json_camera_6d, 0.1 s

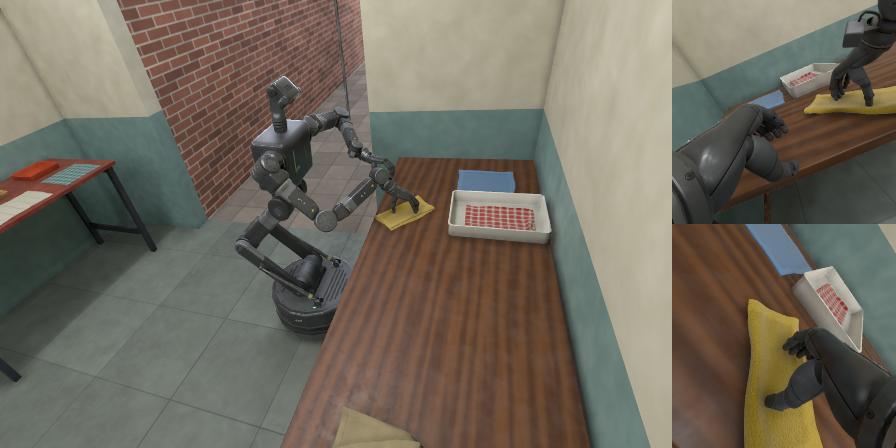R 316 -66 1685, 14 83 54, 99 -11 -8, 79, tips 15 -1 125, 20 94 125, 4 94 125, -13 95 122, -27 94 108. L 252 -238 1856, 38 92 11, -80 27 54, 47, tips 15 -16 124, 21 -78 125, 4 -78 125, -12 -79 122, -27 -80 109. Base. Camera 986, -13 -80 -58
{"right": {"position": [0.316, -0.066, 1.685], "rotation": [0.008, -0.544, 0.839, 0.991, -0.110, -0.081], "gripper": 0.079, "thumb": [0.015, -0.001, 0.125], "index": [0.020, 0.094, 0.125], "middle": [0.004, 0.094, 0.125], "ring": [-0.013, 0.095, 0.122], "little": [-0.027, 0.094, 0.108]}, "left": {"position": [0.252, -0.238, 1.856], "rotation": [-0.470, 0.290, -0.834, -0.797, 0.268, 0.542], "gripper": 0.047, "thumb": [0.015, -0.016, 0.124], "index": [0.021, -0.078, 0.125], "middle": [0.004, -0.078, 0.125], "ring": [-0.012, -0.079, 0.122], "little": [-0.027, -0.080, 0.109]}, "base": [0.000, 0.000, 0.000]}

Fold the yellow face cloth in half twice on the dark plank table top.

{"right": {"position": [0.314, -0.064, 1.687], "rotation": [0.103, -0.547, 0.831, 0.987, -0.049, -0.154], "gripper": 0.079, "thumb": [0.016, -0.001, 0.125], "index": [0.020, 0.095, 0.126], "middle": [0.004, 0.094, 0.126], "ring": [-0.013, 0.094, 0.122], "little": [-0.028, 0.095, 0.107]}, "left": {"position": [0.252, -0.238, 1.856], "rotation": [-0.469, 0.290, -0.834, -0.797, 0.268, 0.542], "gripper": 0.047, "thumb": [0.016, -0.015, 0.124], "index": [0.021, -0.078, 0.125], "middle": [0.004, -0.079, 0.125], "ring": [-0.013, -0.079, 0.122], "little": [-0.027, -0.081, 0.110]}, "base": [0.000, 0.000, 0.000]}
